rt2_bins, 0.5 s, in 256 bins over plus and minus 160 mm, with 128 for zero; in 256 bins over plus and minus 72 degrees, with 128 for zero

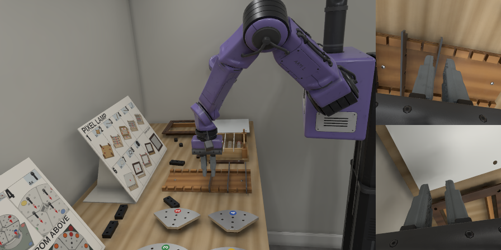R 530 -340 131, 0 0 -100, 0 100 0, 23. L 419 263 72, 0 0 -100, 99 17 0, 17. Base. Camera 169 1060 531, 34 -88 -33, -94 -33 -8

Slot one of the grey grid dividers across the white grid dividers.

0 128 128 128 128 128 128 192 131 106 99 128 128 128 208 128 128 128
